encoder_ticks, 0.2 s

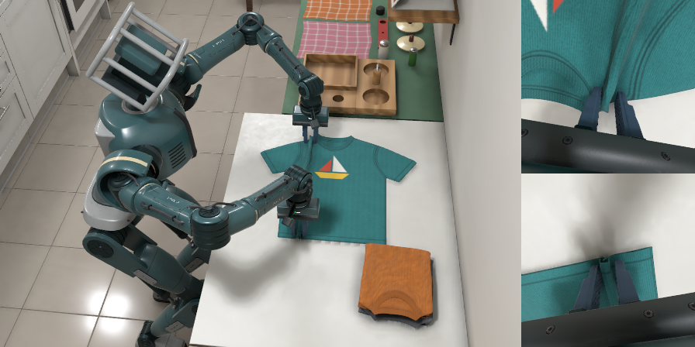R joints 105 36 -111 97 101 -77 -33, 481 -156 814, 1 0 -100, -100 0 -1, 20. L joints 109 46 -117 98 102 -76 -42, 478 234 814, 0 0 -100, -100 0 0, 20. Torso joints 248. Base. Camera 603 -1290 2177, -14 70 -70, 99 14 -5
3248,2452,784,3148,3198,1178,1676,20,3292,2568,721,3166,3209,1183,1572,20,248,0,0,2048

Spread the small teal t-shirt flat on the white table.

3243,2451,782,3142,3200,1178,1672,18,3288,2566,721,3160,3212,1183,1568,18,247,0,0,2048
